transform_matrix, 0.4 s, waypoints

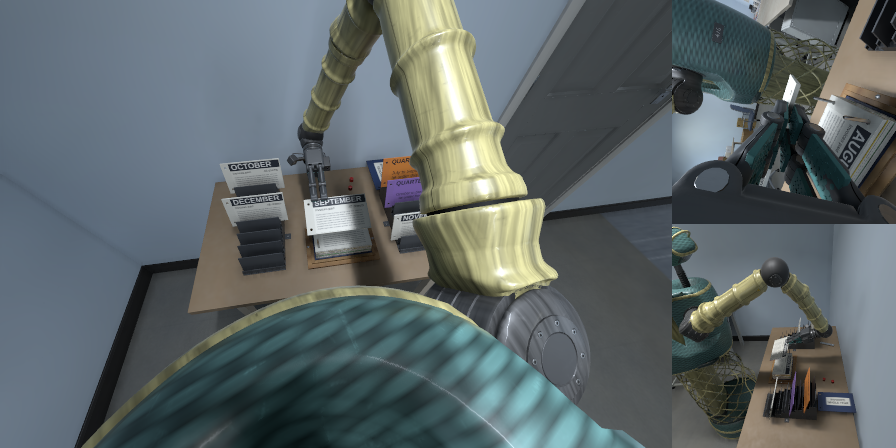R 560 -235 951, -88 35 -32, 30 -12 -95, 4. Base. Head -30 54. Camera 113 -37 1477, 51 -29 -81, -50 -87 0
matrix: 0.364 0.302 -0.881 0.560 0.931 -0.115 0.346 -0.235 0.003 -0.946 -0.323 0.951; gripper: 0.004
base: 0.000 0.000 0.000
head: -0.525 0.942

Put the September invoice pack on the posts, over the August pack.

matrix: 0.363 0.074 -0.929 0.561 0.932 -0.026 0.362 -0.250 0.003 -0.997 -0.079 0.886; gripper: 0.000
